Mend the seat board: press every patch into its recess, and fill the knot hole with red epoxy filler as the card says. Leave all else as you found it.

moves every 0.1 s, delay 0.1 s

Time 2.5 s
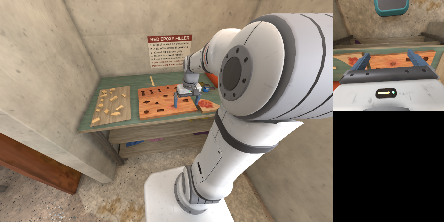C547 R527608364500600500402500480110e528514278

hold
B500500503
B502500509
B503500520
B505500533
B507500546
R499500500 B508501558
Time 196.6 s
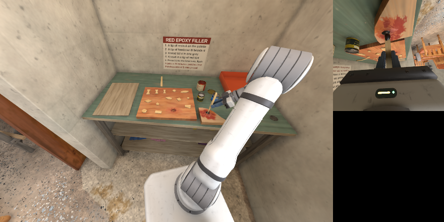C547 R576629384433571521469500405016e566532315

R498502492
hold
R500503501
R503502510
R504502514
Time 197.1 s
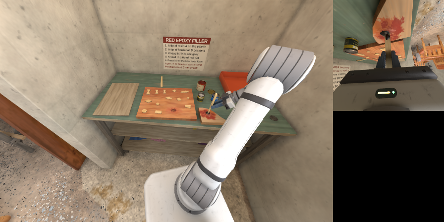C547 R575629383433571521470500405016e565531315

hold
R499502498
R496502488
R493502480
R493502478
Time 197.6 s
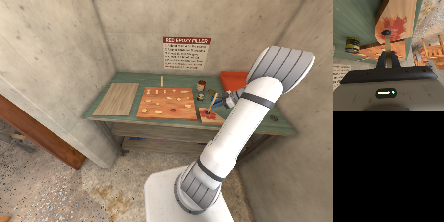C547 R575629383433571522469501405016e566532315

R493502480
R495502484
R497502489
R498502494
hold
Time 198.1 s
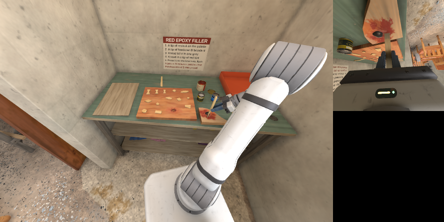C547 R573629375433571522469501405016e563528310

hold
hold
R500493500
R502485499499500498500
R515482498497500492500
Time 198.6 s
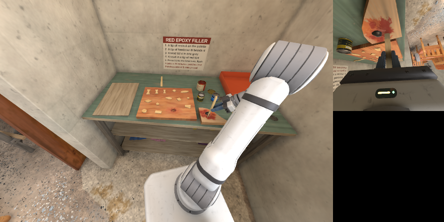C547 R573627375434572521469500405016e563528309

R531488496495500484500
R546501494493500477500
R553513493492500473500
R557519493491500471500
R558519493491500471500
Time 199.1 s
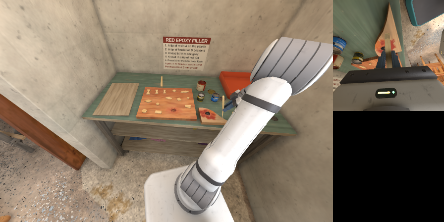C547 R593627372463592512469500405016e560525306

R558517492491500470500
R559517492491500470500
R559517492490500470500
R559516492490500470500
R558514492491500470500
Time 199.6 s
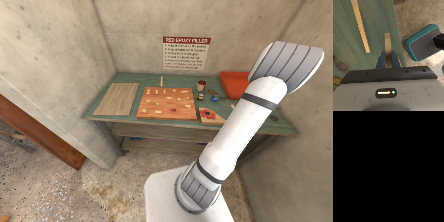C547 R624636367514599494469499405016e562528311

R557513493491500470500
R556514493491500471500
R553515494491500472500
R540520495494499478500
R525526497496499486500
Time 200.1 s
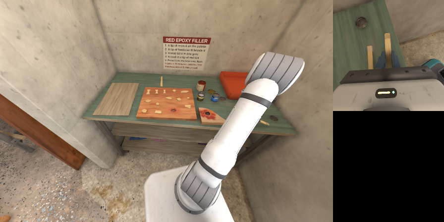C547 R653643363560578480468500405016e570537320

R512525498498500493500
R504520499
R500511500
hold
hold
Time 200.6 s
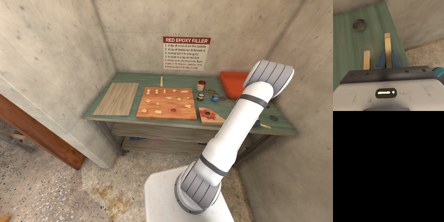C547 R658652362567571478468500405016e575545327

hold
R500501500500499500516
hold
R500500500500500501500
hold
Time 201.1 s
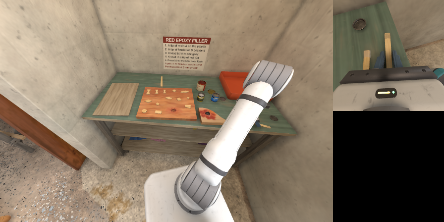C547 R658653363567571478469500405028e575545327

R500498500
R500491500
R499484502
R494483514501499501500
R488487528501499502504
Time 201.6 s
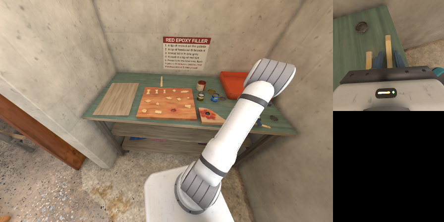C547 R657648363566572478469500405032e574543326

R485496537500499502500
R484504539500498502500
R487506531501498502500
R492504520
R496502509
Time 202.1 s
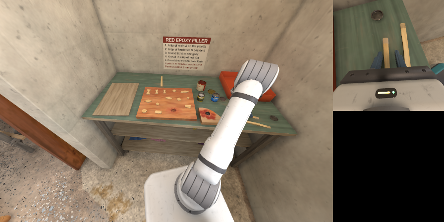C547 R650647381564574481472500404036e570546332

hold
hold
hold
hold
R500500500
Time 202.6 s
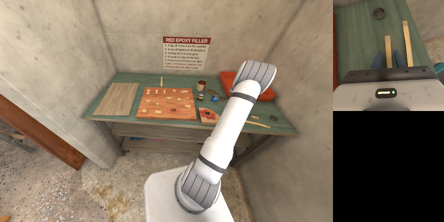C547 R650648382564574481472500404036e570547333

R499501500
R499503500500500501497
R499504500
R500505500
R499505500
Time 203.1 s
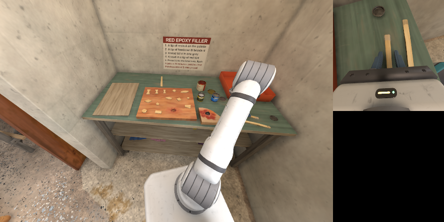C547 R649649382564575481472500404033e570548334

R500506500
R500506500
R500506500
R500505500500499500497
R500505500
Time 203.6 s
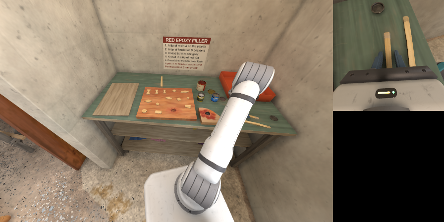C547 R649652382564575481472500404033e571549335

R500506500
R500500500
hold
hold
hold
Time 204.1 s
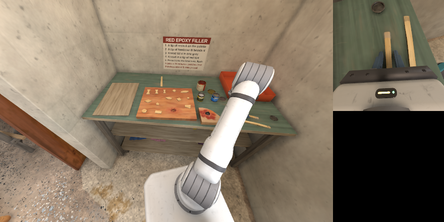C547 R649653382564575482472500404030e571549335

hold
hold
hold
R500499500500501500478
hold
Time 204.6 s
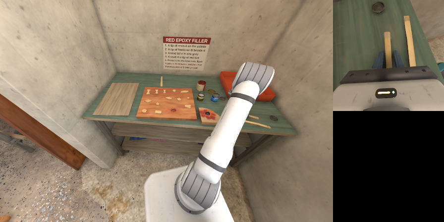C547 R649653382564575482472500404030e571549335

hold
hold
hold
hold
hold
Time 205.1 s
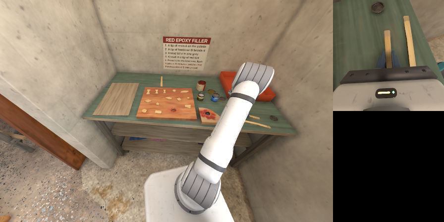C547 R649653382564575481472500404016e571549335

hold
R500491500
R499480501
R493470505501505503500
R486467512502511507500
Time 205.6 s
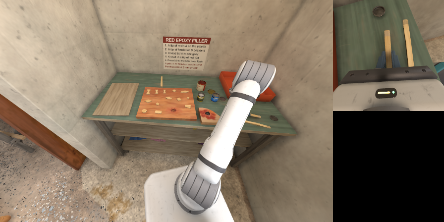C547 R649647383563575481471500404015e570548334

R476471523505518512500
R468479531508524516500
R462484536510528518500
R461485538513529518500
R461485539515530516500
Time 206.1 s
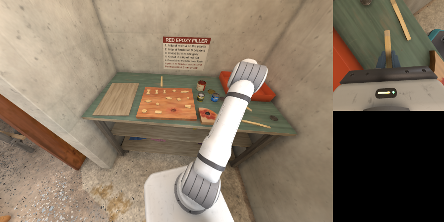C547 R633634397533591473436501423015e568550337

R462485540516530515500
R462485542518530513500
R463484543519530511500
R464483543521530508500
R466483543521530506500
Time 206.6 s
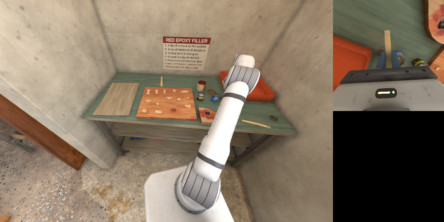C547 R614626419501600496406500467015e568555342

R467482543522530504500
R468482543522530501500
R470482543522530498500
R471481542521530496500
R473482540520528495500
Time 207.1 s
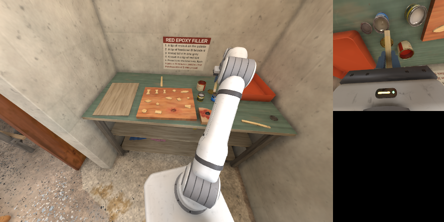C547 R597616443508594534402501521015e557546339

R475483537519527493500
R477485534517525491500
R478487531515523490500
R480492529513522490500
R482498527512520490500
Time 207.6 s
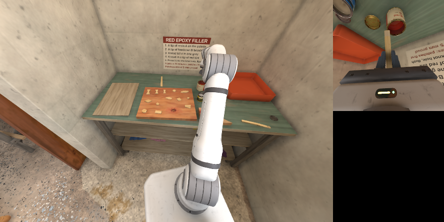C547 R585608461540577549422500562015e543544342

R488506517508513493500
R495512506504505497500
R501509500
hold
hold
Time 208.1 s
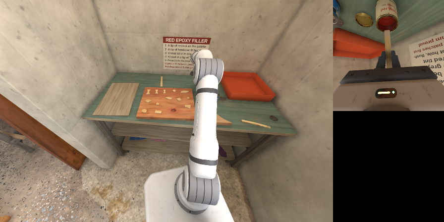C547 R581611467553569549433500574015e537550348

hold
R501507501
R502514503
R502522502
R501526500
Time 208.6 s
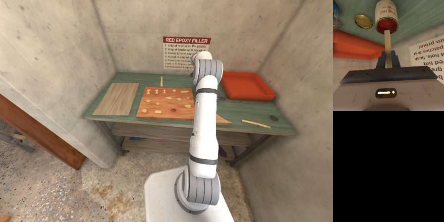C547 R581615468553569549432500574015e537552349

R500528500
R500528500
R500523500
R500514499
R500499499
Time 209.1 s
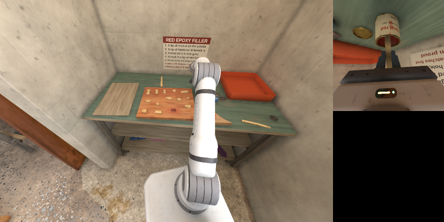C547 R581629468553569549432500574015e538556352

R500484500
R500468500
R500458498500501500500
R499454489500504500500
R499459477500509500500
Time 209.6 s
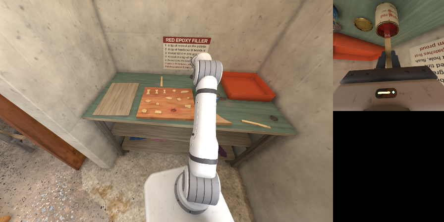C547 R581616467554569548433500575015e537553350

R498475463500514500500
R497492452499518500500
R497503446499520500500
R498507444499520500500
R497508444499520500500
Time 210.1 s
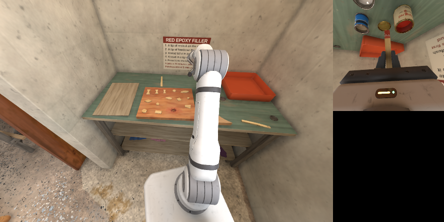C547 R580608444565569532457499590015e534540339

R496508444499521500500
R496508444499521499500
R496509444499521499500
R496509444500521500500
R496508444500521500500
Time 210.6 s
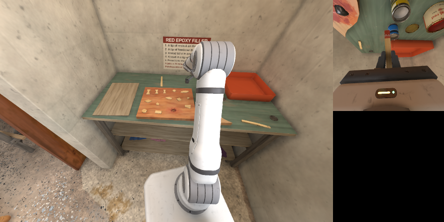C547 R577612415573569506492500600015e530532329

R495508444499520500500
R494510445499520501500
R495515452499518500500
R497520462499514500500
R498521478499509500500
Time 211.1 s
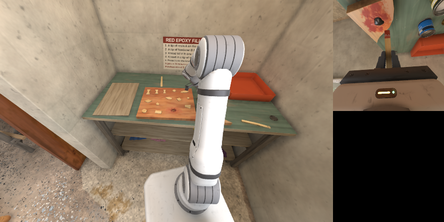C547 R574618388570569482526500597015e529527322

R499517491
R500511498
R500504500
hold
hold
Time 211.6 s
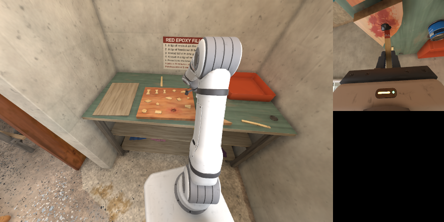C547 R574624384569569477531500595015e530528323

R500500500
R500503500
R499506501
R499506501
R500504501
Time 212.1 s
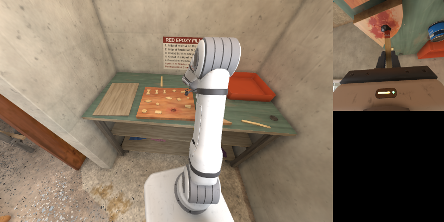C547 R574626385569569477531501595015e530529324

R501503500
R501502501
R502502506
R503502509
R501502503
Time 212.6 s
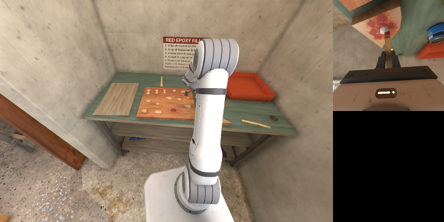C547 R574627386569568477531501595015e530530326

R498502493
R495502486
R495502485500500501500
R499502496
R503502507
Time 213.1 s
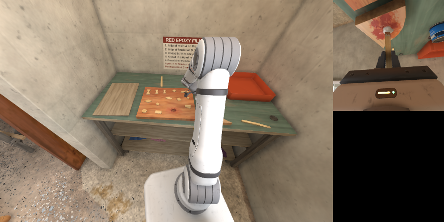C547 R573627383570568479530499595016e529528324

R505502514
R504502514
R501502504
R498502492
R495502483
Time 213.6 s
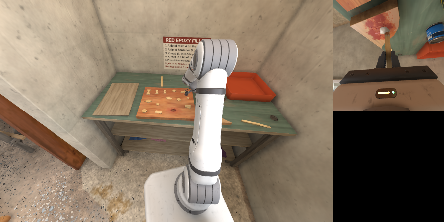C547 R574627386570568478531500595016e530530327

R494502478
R494502482
R496502488
R499502497
R502502505
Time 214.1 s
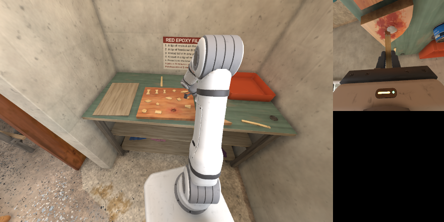C547 R572627379570568478530499595016e529527321

R504502513
R506502520
R507502523
R507502523
R506502519
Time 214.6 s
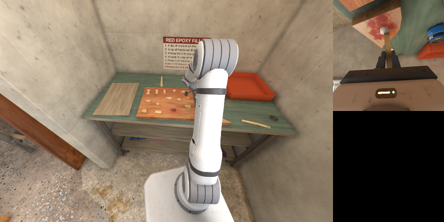C547 R574627387569568477531501595016e530530326

R505502512
R502502503
R499501495
R496501487
R494501480
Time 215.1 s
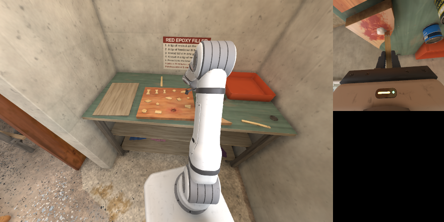C547 R575627389569568478531500595016e530532328

R493501477
R493502477
R495502482
R497502488
R499502497
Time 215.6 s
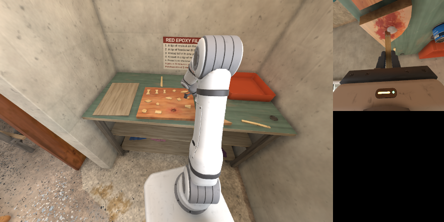C547 R572627379570568479530499595016e529527322

R501502505
R504502514
R507501521
R508502524
R507502523
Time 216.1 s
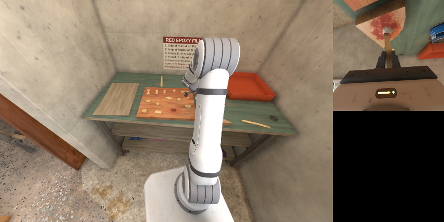C547 R574627385569569477531501595016e530529325

R506502518
R505501512
R502501503
R499501495
R496501487
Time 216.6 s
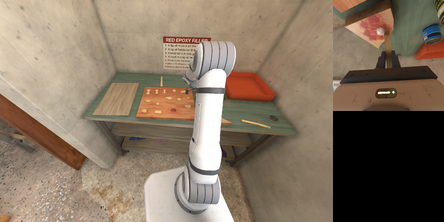C547 R576627390569569477531500595016e531532329

R494501480
R493501477
R493502477
R495502482
R497502488
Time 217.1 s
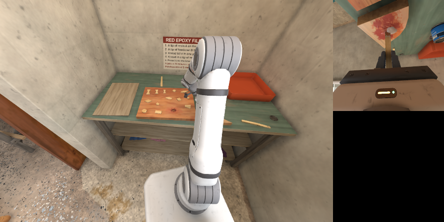C547 R572627380570568479530499595016e529528323

R499502497
R501502505
R504502514
R506501520
R505502515
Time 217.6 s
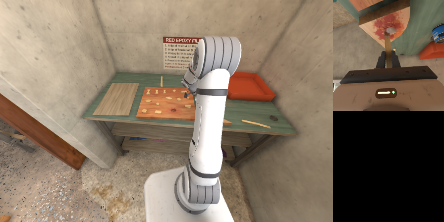C547 R573627382569569477531501595016e529528323

hold
hold
hold
R503501507
R506502516
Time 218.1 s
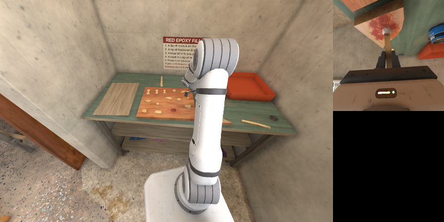C547 R574627385569568477531501595016e530529326

R507502520501500501500
R506502517
hold
R500502499
R497501491
